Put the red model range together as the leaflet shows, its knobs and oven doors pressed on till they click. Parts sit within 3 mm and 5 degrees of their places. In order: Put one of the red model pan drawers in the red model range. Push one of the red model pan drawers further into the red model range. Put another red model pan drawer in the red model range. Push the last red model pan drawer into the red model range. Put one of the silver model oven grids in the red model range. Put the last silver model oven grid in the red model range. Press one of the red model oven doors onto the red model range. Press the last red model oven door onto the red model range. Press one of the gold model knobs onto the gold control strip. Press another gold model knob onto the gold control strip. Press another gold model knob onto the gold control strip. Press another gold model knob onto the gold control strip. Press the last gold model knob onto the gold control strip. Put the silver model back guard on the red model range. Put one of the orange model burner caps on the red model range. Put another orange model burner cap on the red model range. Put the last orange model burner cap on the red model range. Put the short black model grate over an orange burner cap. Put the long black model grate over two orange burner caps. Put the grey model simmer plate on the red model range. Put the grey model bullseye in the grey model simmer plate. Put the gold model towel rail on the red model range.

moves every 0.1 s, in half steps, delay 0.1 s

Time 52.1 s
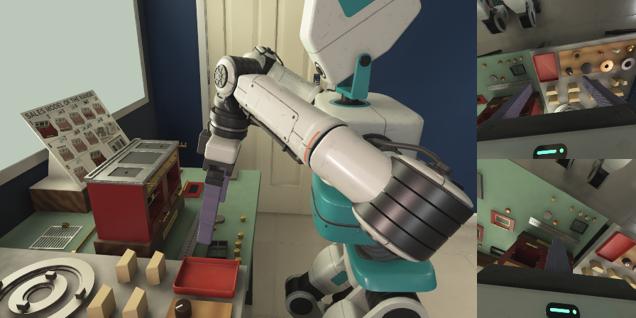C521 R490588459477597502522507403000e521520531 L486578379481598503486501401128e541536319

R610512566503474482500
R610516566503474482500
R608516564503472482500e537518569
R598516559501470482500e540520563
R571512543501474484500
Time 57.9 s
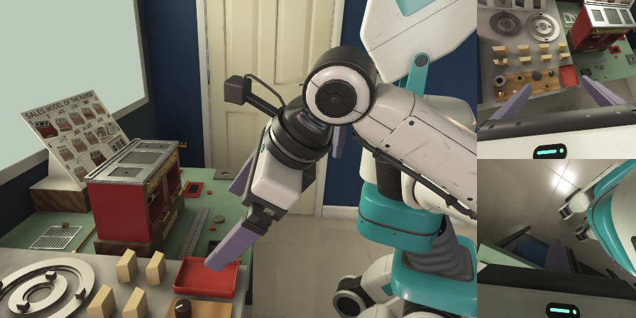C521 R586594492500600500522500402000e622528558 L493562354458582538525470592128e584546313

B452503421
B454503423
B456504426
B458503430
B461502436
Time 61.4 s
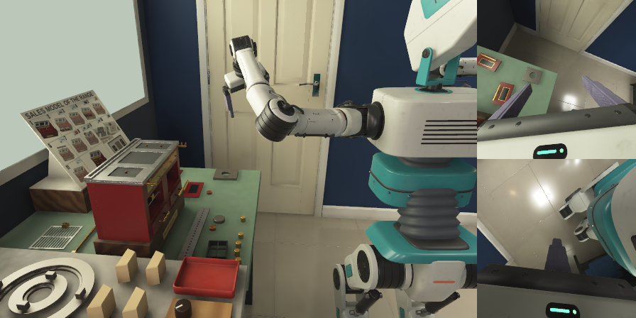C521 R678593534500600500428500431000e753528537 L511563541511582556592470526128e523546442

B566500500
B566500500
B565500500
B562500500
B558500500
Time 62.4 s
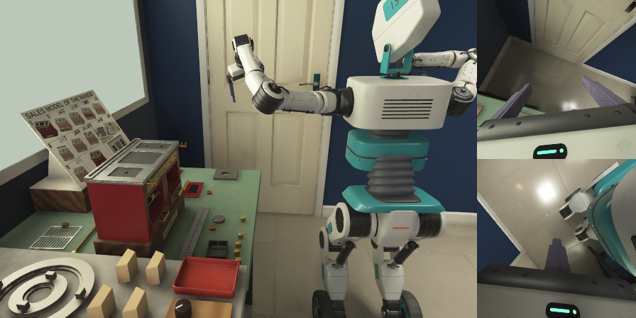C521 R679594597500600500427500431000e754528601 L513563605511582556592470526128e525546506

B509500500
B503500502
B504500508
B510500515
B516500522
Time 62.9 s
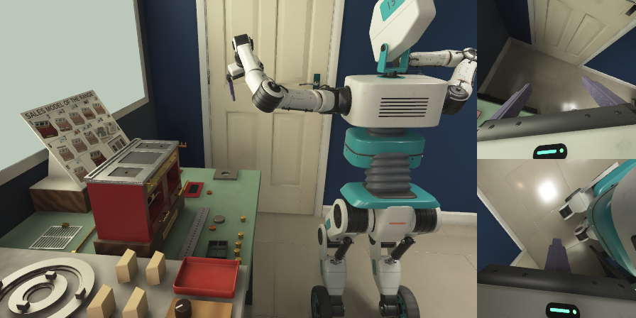C521 R679593603500600500428500430000e754528608 L512562609510582556591470527128e525546511

B521501529
L498500500 B525501536
B529501542
B533501548
L500500500 B537502554
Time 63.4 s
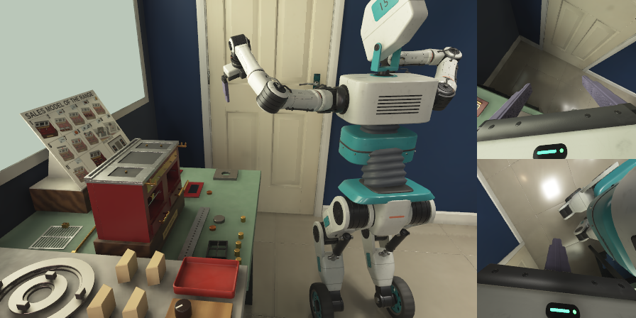C521 R670593619500600500437500422000e744528632 L504563604503582557588470538128e529546508

R498500500 B541502559
B544503564
L500502500 B547503568
B549503572
B551504575
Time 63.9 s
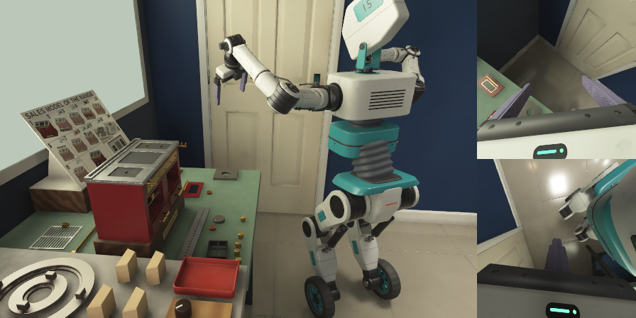C521 R649593645500600500457500410000e718528675 L491563592490582556576470557128e538547504

L500500498 B553504578
R498500500 B554504580
B555504581
B556504582
B557504582
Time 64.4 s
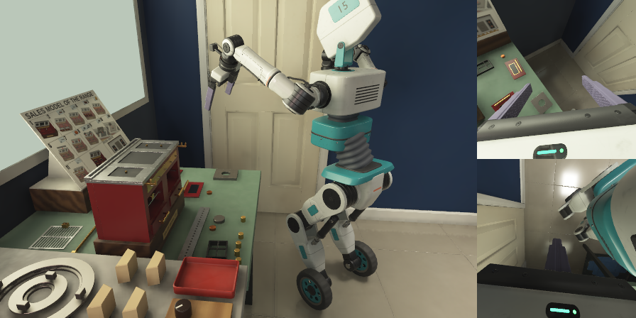C521 R615593670500600500486500401000e671528719 L480563572473582551556470577128e551547502

B556504582
B555504581
B554504579
B553504577
B551504574
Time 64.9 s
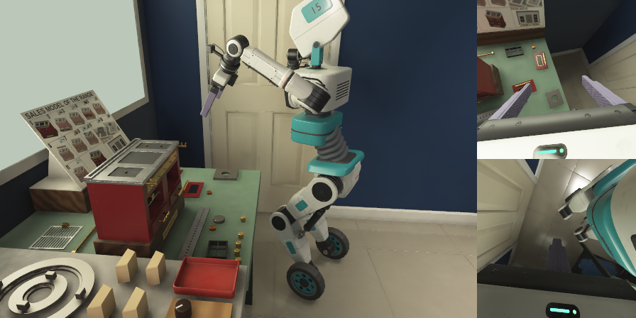C521 R572593684500600500517500402000e610528748 L474563549459582540529470591128e563547505

B548503571
L500500500 B545503567
B542503562
R500500500 B539502557
B535501552
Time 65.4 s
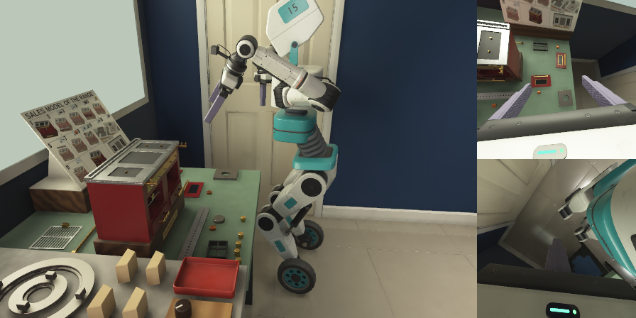C521 R534593684500600500543500410000e554528757 L475563528450582528504470595128e573547510

L500500500 B531501546
L500500500 B527501540
B523501533
B519501527
B514500520
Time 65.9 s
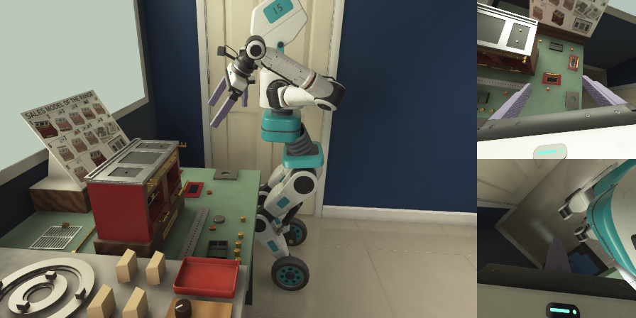C521 R510594680500600500557500418000e518528754 L478563516446582519487470595128e578547514

L500500500 B509500513
R502500502 L498498502
hold
hold
L502500500
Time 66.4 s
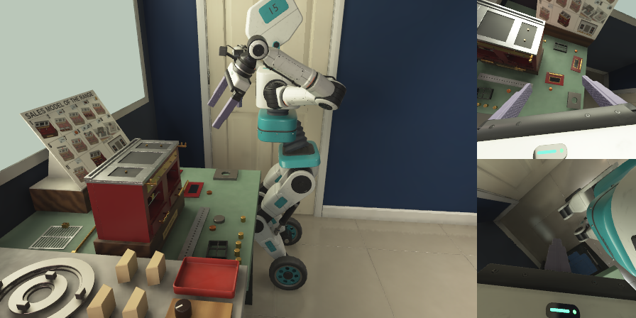C521 R504594678500600500561500421000e509528753 L479563513445582517484470594128e579546515

hold
hold
hold
B503500500
B510500500
B519500500
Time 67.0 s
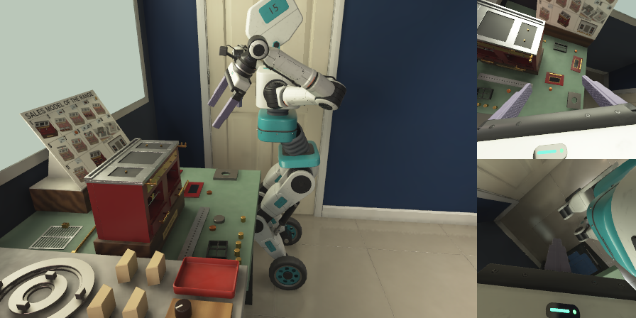C521 R504593678500600500561500421000e508528753 L479562513445582517484470594128e578546515

B527500500
B535500500
B542500500
B548500500
B554500500
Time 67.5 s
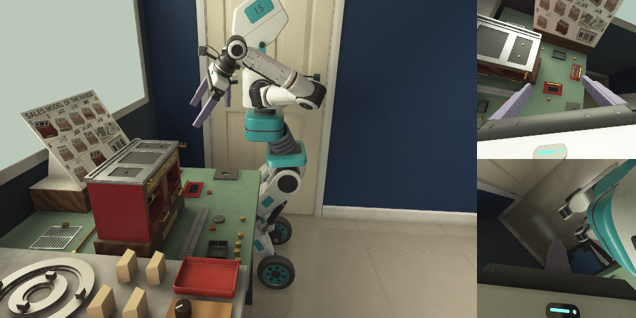C521 R485593681500600500561500421000e493528755 L460563516445582517484470594128e562546517

B559500500
B563500500
B566500500
B568500500
B569500500
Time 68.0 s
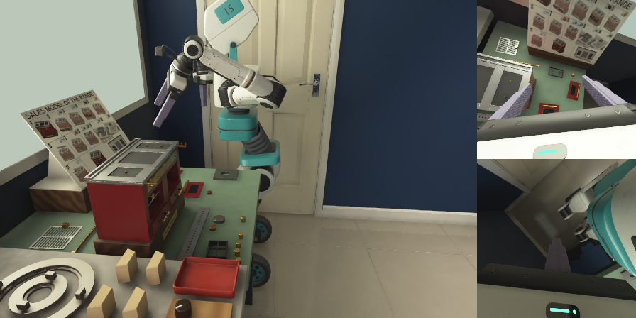C521 R451593685500600500561500421000e459528759 L426563520445582517484470594128e529546521

B569500500
B568500500
B566500500
B563500500
B559500500
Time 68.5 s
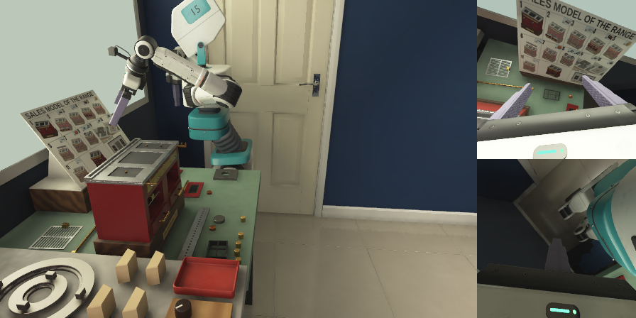C521 R414594690500600500561500421000e422528764 L389563525445582516484470594128e492546526

B553500500
B548500500
B542500500
B535500500
B527500500
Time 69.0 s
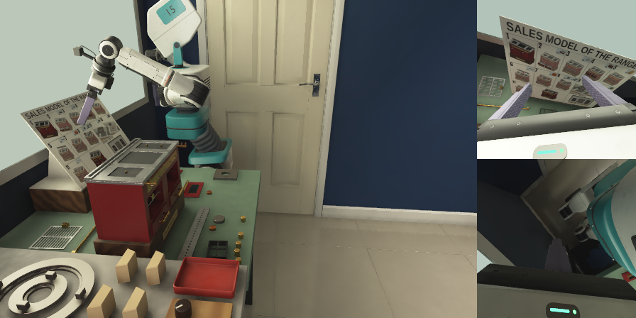C521 R387594693500600500561500421000e393528768 L361563529446582517483470594128e463546530

B519500500
B510500500
hold
hold
hold
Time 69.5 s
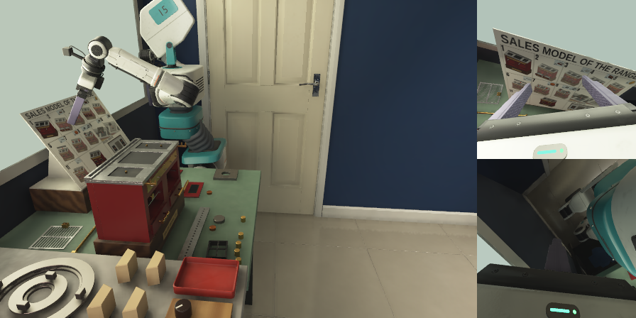C521 R380594694500600500561500421000e384528769 L355563529445582517484470594128e454546531

hold
hold
hold
L500482498502496496460
L501462492505490492460
L502440468509476485460
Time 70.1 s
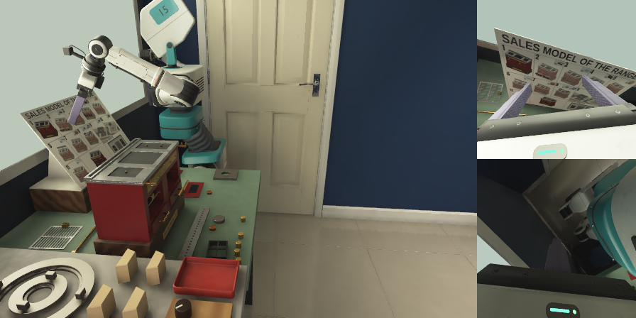C521 R380594694500600500561500421000e385528769 L355561529446583516482470594128e454545531

L506426442514464475500
L506442414516454469460
L505472392516448467460
L506508382514446467460e427426517
L506538382510446469463e427446513
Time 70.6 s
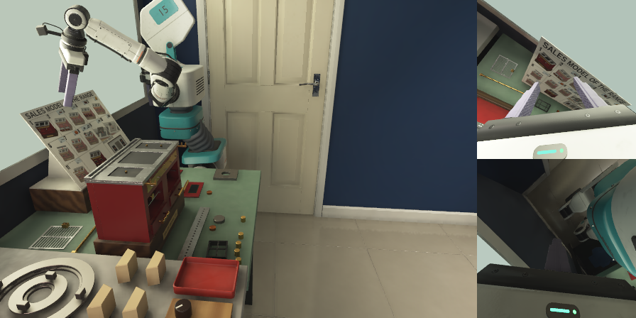C521 R380594694500600500561500421000e384528769 L356546511462592512444467576075e437526531

L508562390504450472500e432482499
L507582402502456476500
L506594414499460480500
L505602426497464482500
L506610438497468484500
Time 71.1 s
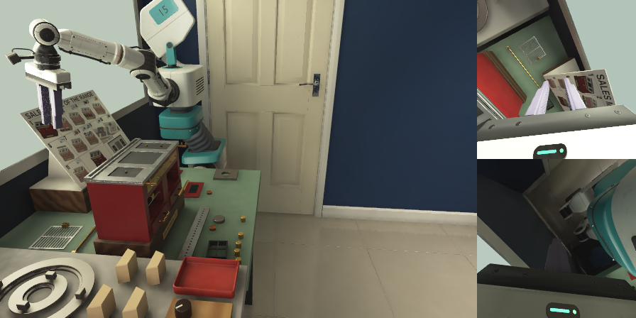C521 R380594694500600500561500421000e384528769 L358564483483598507411481541038e419523530

L506616448497472486500
L503620458497478488500
L502620466497480490500
L502620474497482492500
L501620480496484494500
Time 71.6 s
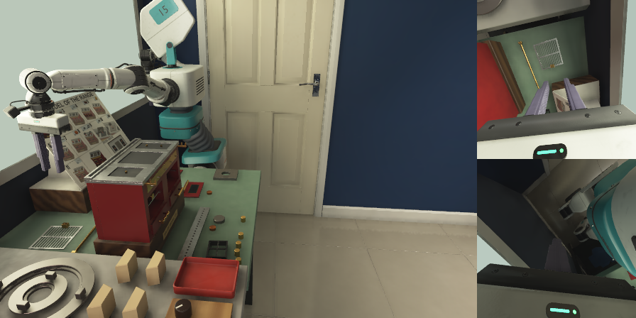C521 R380594694500600500561500421000e384528769 L359596470494600503402494517038e412535525

L501618486496486494500
L501608492496490494500
L500580496498494496500
L500550498498496498500
L500522498
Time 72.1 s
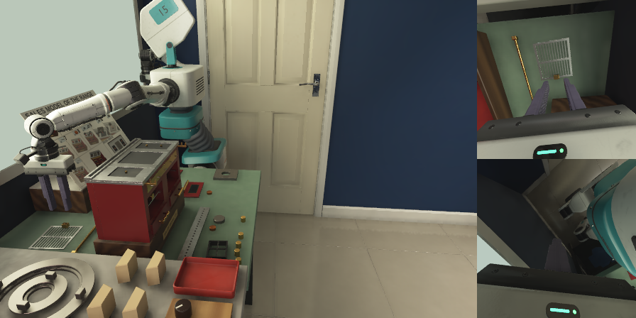C521 R380594694500600500561500421000e384528769 L360626467500600501400500506038e409547522

L500506500
hold
hold
L500508500
L500518502500500502500
